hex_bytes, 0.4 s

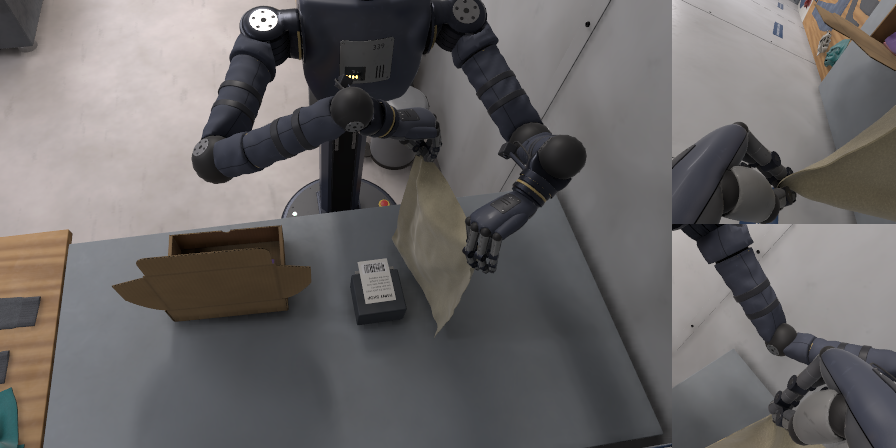R 189 770 614, 31 95 -5, 88 -27 39, 0, tips 13 43 124, 21 48 125, 7 51 128, -13 47 122, -28 49 109. L 270 776 371, -8 85 -51, 92 26 29, 0, tips 12 -40 124, 21 -47 125, 5 -50 125, -12 -47 121, -28 -49 110. Base. Camera 1196, 2 87 49, 100 -3 0

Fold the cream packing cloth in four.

82B7D782880682A81CFFF8008008008008008008008008008008008008008008008067FF873800800800FFF800800800800800800800800800800800800800800800800800800
